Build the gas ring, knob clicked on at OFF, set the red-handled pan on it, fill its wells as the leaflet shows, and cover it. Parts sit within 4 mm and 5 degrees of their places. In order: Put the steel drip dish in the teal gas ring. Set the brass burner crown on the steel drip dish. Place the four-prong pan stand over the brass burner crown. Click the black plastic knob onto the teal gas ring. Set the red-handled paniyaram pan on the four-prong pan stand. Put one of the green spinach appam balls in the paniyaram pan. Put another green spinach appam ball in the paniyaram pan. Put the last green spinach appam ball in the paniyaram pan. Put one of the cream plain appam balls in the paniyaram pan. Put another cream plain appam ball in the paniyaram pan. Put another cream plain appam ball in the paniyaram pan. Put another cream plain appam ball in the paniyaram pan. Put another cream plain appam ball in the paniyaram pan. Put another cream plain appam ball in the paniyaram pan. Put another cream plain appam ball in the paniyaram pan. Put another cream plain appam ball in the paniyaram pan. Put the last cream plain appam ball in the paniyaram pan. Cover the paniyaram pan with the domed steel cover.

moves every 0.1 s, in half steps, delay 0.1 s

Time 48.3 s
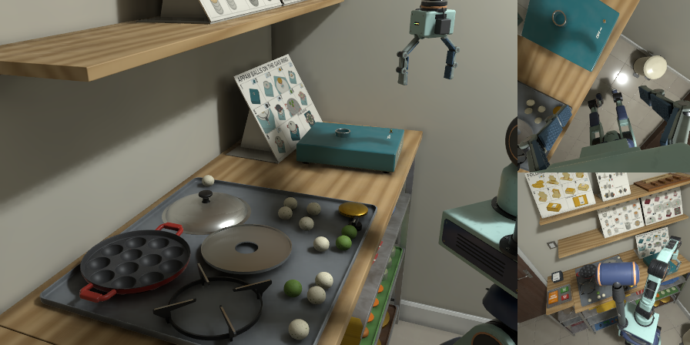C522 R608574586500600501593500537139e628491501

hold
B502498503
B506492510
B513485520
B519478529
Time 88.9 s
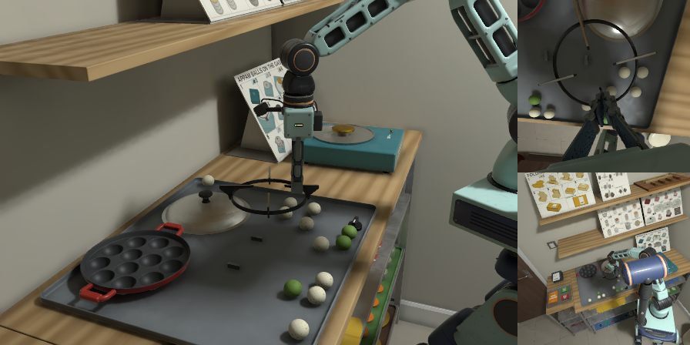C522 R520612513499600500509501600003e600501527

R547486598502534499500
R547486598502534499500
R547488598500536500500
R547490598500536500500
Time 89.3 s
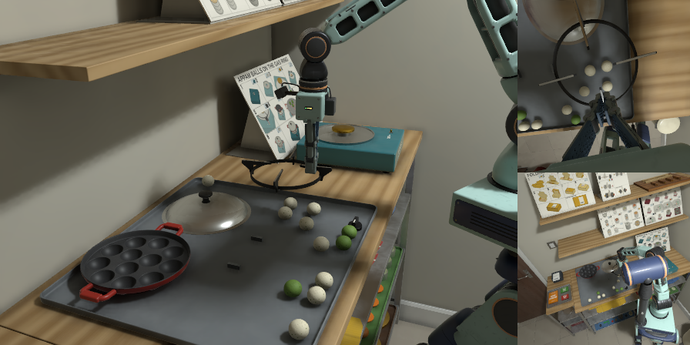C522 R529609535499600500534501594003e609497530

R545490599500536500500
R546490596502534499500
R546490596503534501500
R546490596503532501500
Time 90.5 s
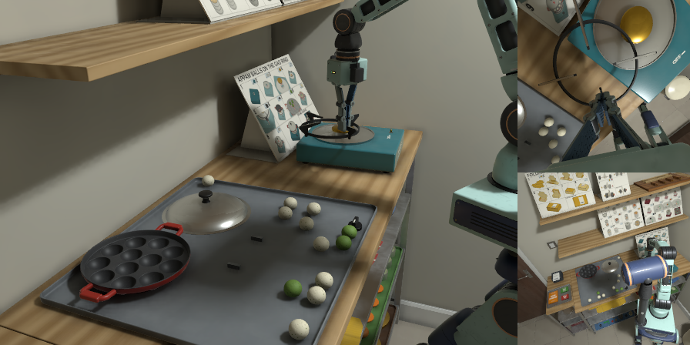C522 R559605600499600500587501550003e619499546

R541512585503516501500e506520543
R535516572503508501500
R525518552
R514518534
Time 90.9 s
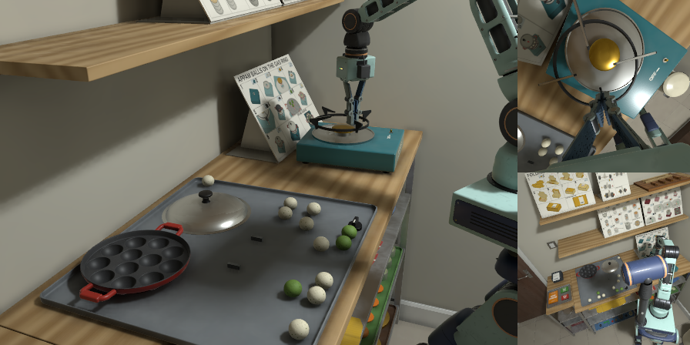C522 R568608618499600500591501541003e619504555

R508514516
R505512508
R502508503
R501506502
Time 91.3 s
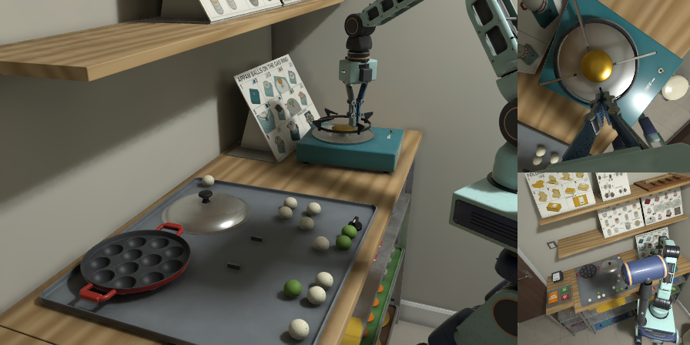C522 R569612621499600500591501541003e619505557

R500506500
R500506500
hold
hold
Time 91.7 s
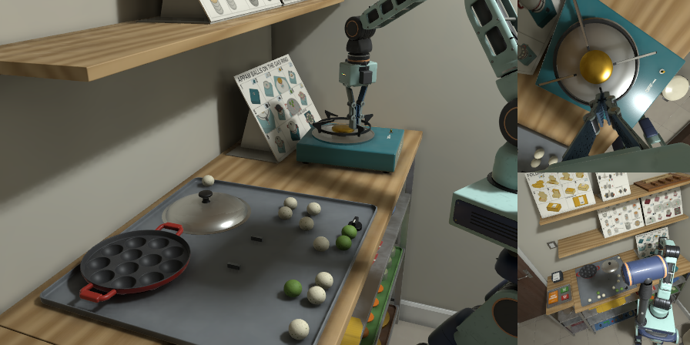C522 R569613621499600500591500541003e618506558

hold
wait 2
R500508500503500501500
R500518500
R500518500502500499500
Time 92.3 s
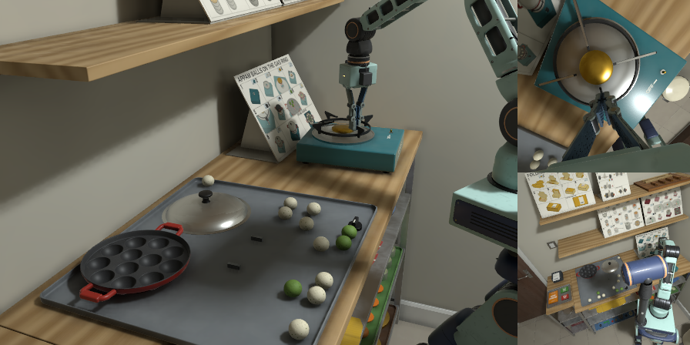C522 R569615621499600501591500541003e618506558

R500512500
R500506500
R500504500
hold
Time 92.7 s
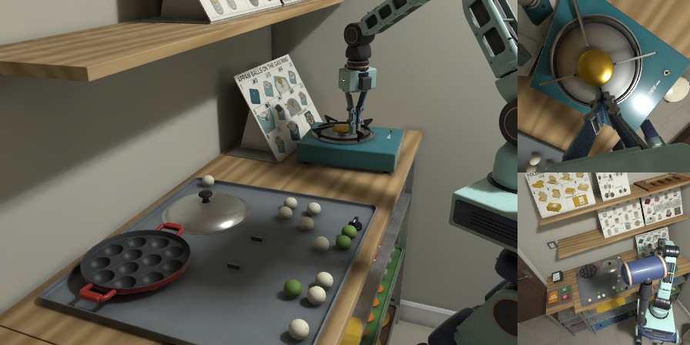C522 R569617622500600501591500541003e617507558

hold
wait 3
R500500500500500500512
hold
hold
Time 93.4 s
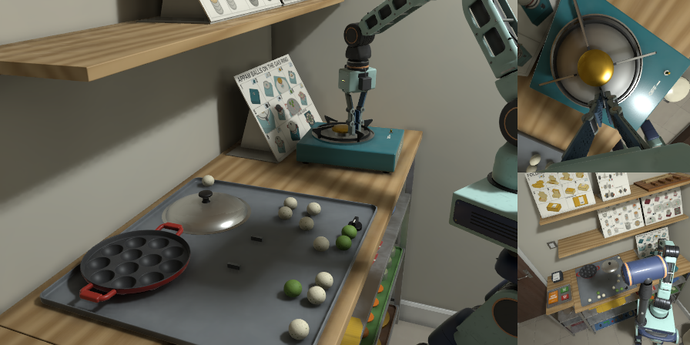C522 R569617622500600501591500541019e617507559

hold
hold
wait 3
R500482500
R501464497500502500506
